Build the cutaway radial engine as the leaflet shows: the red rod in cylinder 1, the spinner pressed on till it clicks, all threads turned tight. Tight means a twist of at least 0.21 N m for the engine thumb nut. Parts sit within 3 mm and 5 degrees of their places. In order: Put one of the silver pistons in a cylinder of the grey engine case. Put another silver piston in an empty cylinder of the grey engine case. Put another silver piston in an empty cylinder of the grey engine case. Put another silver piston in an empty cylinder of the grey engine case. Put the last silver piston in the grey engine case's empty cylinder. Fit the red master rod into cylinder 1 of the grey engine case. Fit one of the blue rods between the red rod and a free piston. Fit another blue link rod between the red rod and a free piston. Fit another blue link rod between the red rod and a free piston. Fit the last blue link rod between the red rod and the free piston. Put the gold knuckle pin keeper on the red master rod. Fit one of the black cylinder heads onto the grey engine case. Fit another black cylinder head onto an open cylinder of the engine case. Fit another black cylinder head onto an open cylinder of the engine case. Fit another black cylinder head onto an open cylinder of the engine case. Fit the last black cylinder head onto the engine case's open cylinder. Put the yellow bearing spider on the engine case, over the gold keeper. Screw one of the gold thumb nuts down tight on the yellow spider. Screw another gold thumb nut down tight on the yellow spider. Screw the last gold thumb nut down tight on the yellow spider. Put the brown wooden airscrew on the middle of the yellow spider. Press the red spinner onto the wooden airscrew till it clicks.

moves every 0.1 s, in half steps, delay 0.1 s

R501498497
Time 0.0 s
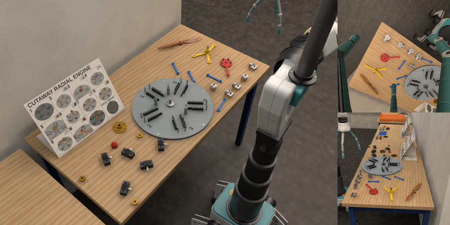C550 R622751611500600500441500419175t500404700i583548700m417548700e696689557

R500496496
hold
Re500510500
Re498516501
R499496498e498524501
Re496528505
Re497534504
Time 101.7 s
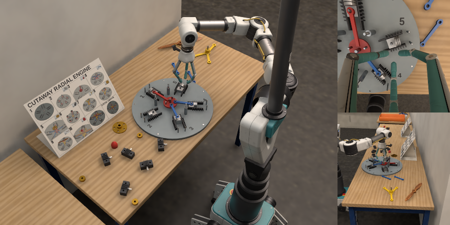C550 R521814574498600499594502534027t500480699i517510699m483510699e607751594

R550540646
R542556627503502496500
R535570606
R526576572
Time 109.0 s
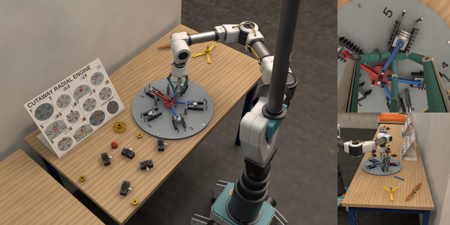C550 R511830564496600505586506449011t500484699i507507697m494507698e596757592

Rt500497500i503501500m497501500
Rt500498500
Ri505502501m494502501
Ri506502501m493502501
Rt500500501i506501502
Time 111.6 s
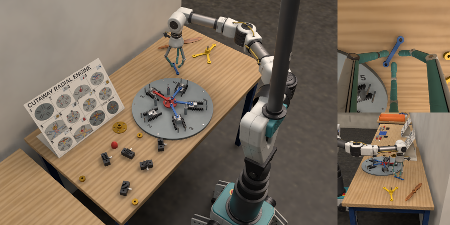C550 R509832621501600500595500531027t500480700i517510700m483510700e594758591

hold
hold
R499510494
R501524493
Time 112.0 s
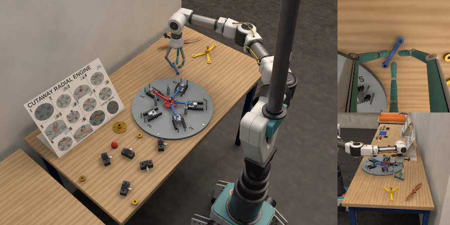C550 R509833621500600500595500531027t500480700i517510700m483510700e594759592

R501528493
R500524496
hold
hold
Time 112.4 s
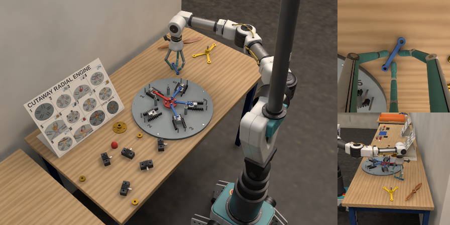C550 R509837621500600500595500531027t500480700i517510700m483511699e594761591

hold
Rt500505500i496497500m504497500
hold
Rt500505500i496497500m504497500
Rt500505500i496497500m504497500
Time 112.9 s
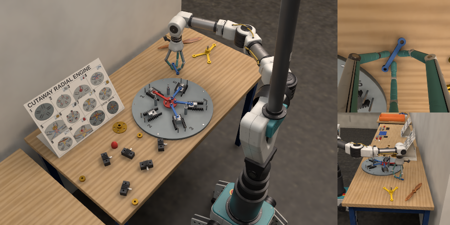C550 R509837621500600500595500531020t500484700i514508700m485509699e594761591

Rt500505500i496497500m504498500
Rt500501500i495497500m504497500
R503500496i500500499m505497500
R503500496500500500500
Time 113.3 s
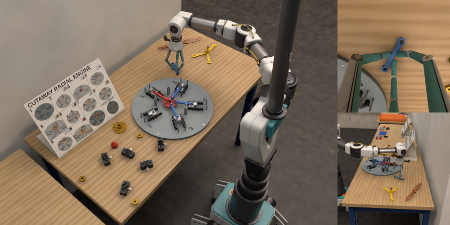C550 R509837621500600500595500531014t500485700i511507700m489507700e594761591

Rm505496499
Ri501500500m505496499
Rm505496499
Rt500504498i498498499m503497498
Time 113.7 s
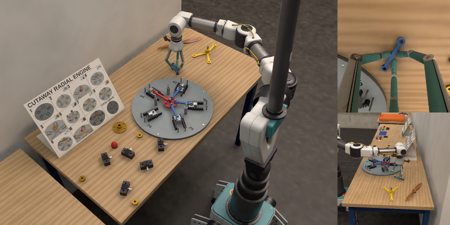C550 R509837621500600500595500531013t500485700i512507699m491506700e594761591

Rt500510497i491495497m509494496
Rt500515495i485491494m515490493
Rt500516494i486491494m516488492
Ri491491496m512487494
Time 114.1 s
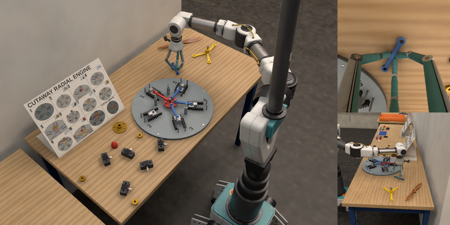C550 R509838621500600500595500531007t500486699i506506698m496506699e594761591

Rt500514495
Rm511486494
Ri492491496m510486494
hold
R501496497
R501486497i492490496m509485494
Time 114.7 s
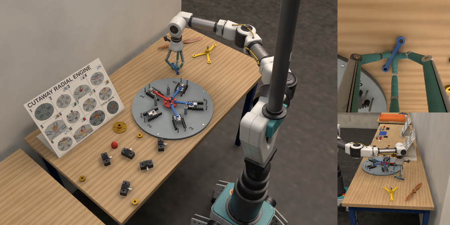C550 R509838621500600500595500531006t500487699i506505698m496505698e594761591

R501472497500498500500
R500444491500494500500e500472500
R498418483500486500500
R492402464500470500500
